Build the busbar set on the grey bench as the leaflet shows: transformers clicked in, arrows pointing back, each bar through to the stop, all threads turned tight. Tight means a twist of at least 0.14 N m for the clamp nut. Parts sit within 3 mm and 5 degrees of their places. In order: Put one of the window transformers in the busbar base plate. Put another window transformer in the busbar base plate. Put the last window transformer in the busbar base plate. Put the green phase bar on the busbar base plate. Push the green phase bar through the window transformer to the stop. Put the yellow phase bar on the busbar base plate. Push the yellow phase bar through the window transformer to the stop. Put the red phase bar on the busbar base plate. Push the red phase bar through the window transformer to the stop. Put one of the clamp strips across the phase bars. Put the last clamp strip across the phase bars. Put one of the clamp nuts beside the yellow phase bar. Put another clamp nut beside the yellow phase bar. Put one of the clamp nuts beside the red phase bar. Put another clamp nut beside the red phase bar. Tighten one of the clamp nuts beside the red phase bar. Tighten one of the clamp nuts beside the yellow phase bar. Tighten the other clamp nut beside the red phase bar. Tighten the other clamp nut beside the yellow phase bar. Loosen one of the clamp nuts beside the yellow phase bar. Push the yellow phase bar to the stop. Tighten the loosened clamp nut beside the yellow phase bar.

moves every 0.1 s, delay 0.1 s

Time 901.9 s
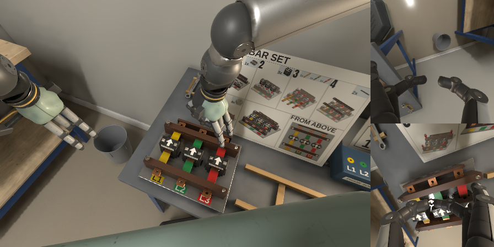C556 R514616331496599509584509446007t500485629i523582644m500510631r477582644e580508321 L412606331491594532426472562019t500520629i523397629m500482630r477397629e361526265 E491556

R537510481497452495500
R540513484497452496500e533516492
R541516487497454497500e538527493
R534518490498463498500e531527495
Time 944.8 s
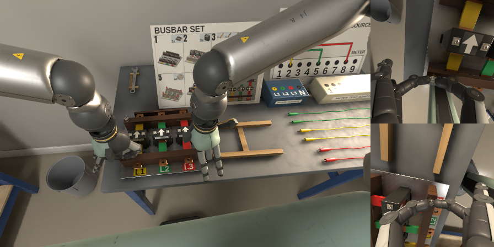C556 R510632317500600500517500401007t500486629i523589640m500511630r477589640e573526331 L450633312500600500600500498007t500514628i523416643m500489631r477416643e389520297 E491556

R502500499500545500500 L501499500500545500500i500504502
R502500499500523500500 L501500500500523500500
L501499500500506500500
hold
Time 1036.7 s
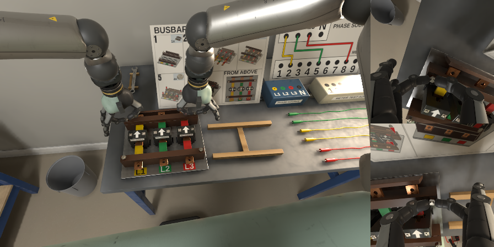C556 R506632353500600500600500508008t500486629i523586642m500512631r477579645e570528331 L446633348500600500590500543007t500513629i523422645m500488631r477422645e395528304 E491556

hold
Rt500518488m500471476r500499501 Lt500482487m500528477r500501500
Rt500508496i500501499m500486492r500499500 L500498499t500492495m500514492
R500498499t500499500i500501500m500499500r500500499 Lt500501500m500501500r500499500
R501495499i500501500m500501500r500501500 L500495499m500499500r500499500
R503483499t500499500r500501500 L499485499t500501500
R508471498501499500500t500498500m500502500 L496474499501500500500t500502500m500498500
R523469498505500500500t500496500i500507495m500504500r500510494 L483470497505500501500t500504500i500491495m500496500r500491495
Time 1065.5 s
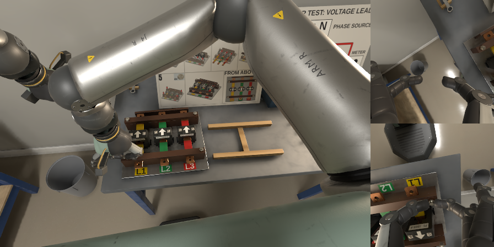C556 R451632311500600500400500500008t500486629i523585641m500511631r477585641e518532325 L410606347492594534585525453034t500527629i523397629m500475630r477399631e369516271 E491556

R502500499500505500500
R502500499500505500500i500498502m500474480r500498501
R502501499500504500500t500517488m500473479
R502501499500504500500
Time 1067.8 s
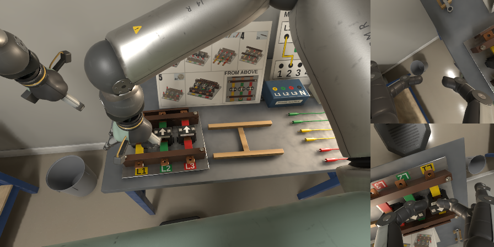C556 R467621318490599512401488511018t500481629i523590639m500517631r477589639e535521329 L410606347492594534585525453034t500527629i523397629m500475630r477399631e369516271 E491556

R562489524508501503500t500493500i500509493r500510492e567491500
R560489523506501499500t500496500i500506495r500507494e562492494
R560489523505501497500e560496490
R561488524504500496500i500502498r500503498e559496485
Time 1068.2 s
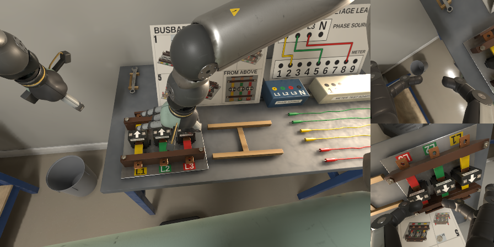C556 R496615330486596524402483511034t500473629i523601630m500525630r477599632e572516327 L409606347492594534585525453034t500527629i523397629m500475630r477399631e368516270 E491556

R562489525503500495500e557498481
R562489525503501494500r500503497e553501479
R561489525503501494500e549503476
R560489525503501494500e546504474
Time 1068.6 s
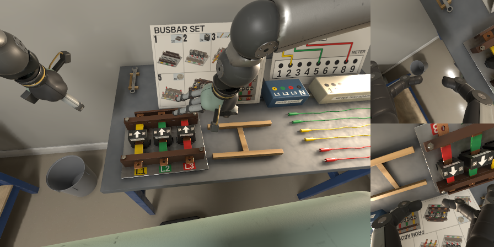C556 R520611340493596527401489511035t500472629i523602629m500525630r477602630e591516320 L409606347492594534585525453034t500527629i523397629m500475630r477399631e368516270 E491556

R557489523503500495500e543508473
R552490521504500497500e540511473
R540493515e530511478
R528495510503501499500
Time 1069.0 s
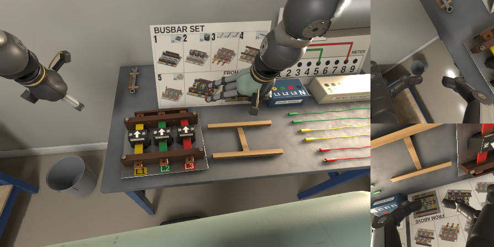C556 R543607350498595531401494511035t500472629i523602629m500525630r477602629e611519308 L409606347492594534585525453034t500527629i523397629m500475630r477399631e368516271 E491556

R516496506
R508497503
R503498501501500500500
hold
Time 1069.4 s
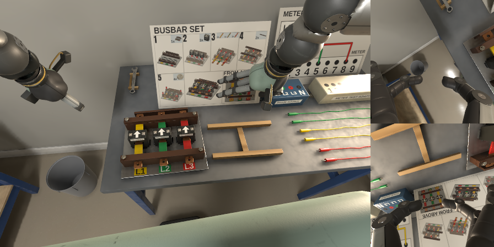C556 R550606352498594533401494511035t500472629i523602629m500525630r477602629e617522302 L409606347491594534585525453034t500527629i523397629m500475630r477399631e368516271 E491556

hold
hold
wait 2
R498500499
hold
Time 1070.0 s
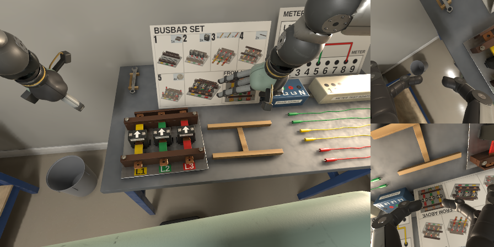C556 R550606352498594534401494511035t500472629i523602629m500525630r477603629e618523302 L409606347491594534585525453034t500527629i523397629m500475630r477399631e368516271 E491556

hold
hold
R500499498
hold
hold
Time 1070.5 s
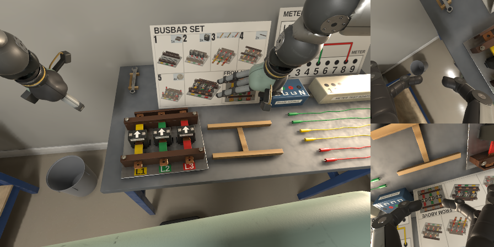C556 R549606352498594534401494511035t500472629i523602629m500525630r477603629e617522302 L409606347491594534585525453034t500527629i523397629m500475630r477399631e368516271 E491556

hold
hold
hold
hold
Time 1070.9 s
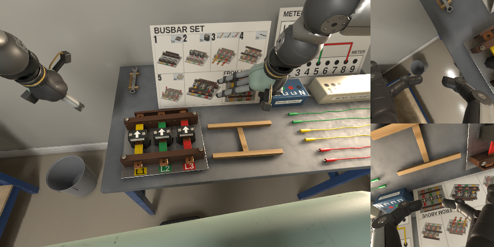C556 R549606352498594534401494511035t500472629i523602629m500525630r477603629e617522302 L409606347491594534585525453034t500527629i523397629m500475630r477399631e368516271 E491556

hold
hold
hold
hold
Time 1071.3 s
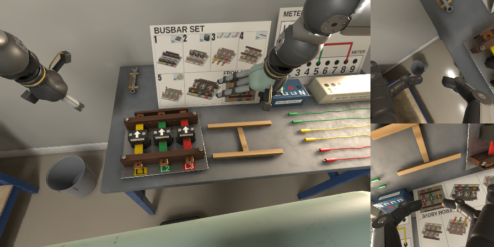C556 R549606352498594534401494511035t500472629i523602629m500525630r477603629e617522302 L409606347491594534585525453034t500527629i523397629m500475630r477399631e368516271 E491556

done
